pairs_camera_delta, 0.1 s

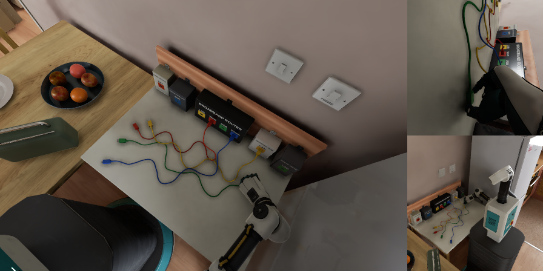R 195 186 781, 38 -15 91, -76 -62 22, 14, tips 15 26 124, 15 67 125, 7 43 70, -10 40 62, -22 40 56. Base. Camera 787, 7 -41 -91

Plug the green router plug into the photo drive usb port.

position x=-1 y=-2 z=-9 rotation rx=-0.3 ry=+0.4 rz=+0.9 grip=+16 thumb thumb_x=+0 thumb_y=-11 thumb_z=+0 index index_x=+0 index_y=+12 index_z=+0 middle middle_x=+0 middle_y=+0 middle_z=+3 ring ring_x=+0 ring_y=+0 ring_z=+2 little little_x=+1 little_y=+0 little_z=+1 | base forward=+0 left=+0 turn_left=+0.0
